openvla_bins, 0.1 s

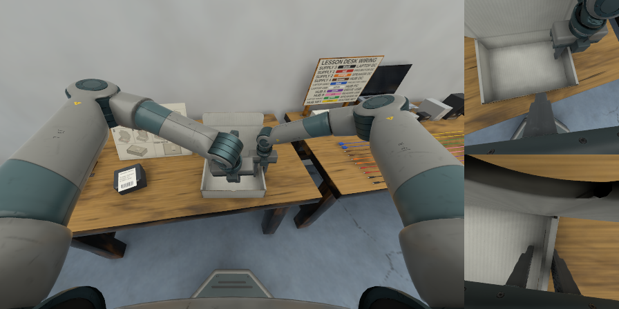R 143 106 828, 0 68 73, 100 0 -1, 34. L 21 97 608, 14 41 90, 99 -5 -13, 0. Base. Head 0 47. Camera 698, 0 -68 -73

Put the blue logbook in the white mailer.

128 128 128 128 128 128 67 128 128 128 127 128 128 0 128 128 128 128 128
